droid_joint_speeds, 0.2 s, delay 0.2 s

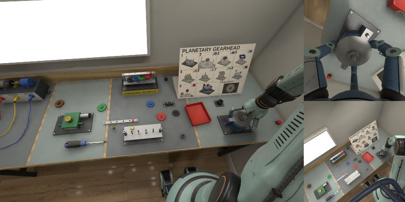R joints 44 25 120 13 30 -55, 284 -290 73, 1 1 -100, 100 0 1, 83, tips 0 -53 146, 43 23 146, -41 22 146. Torso joints 267. Base. Head -6 58. Camera 42 203 700, 53 -5 -85, -10 -99 0

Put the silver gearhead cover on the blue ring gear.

[-0.01, 0.00, -0.01, -0.01, 0.01, 0.01, 0.34, 0.000, -0.023, 0.000, 0.024, 0.013, 0.000, -0.030, 0.016, 0.001, 0.000, 0.000, 0.000, 0.00, 0.00, 0.00]
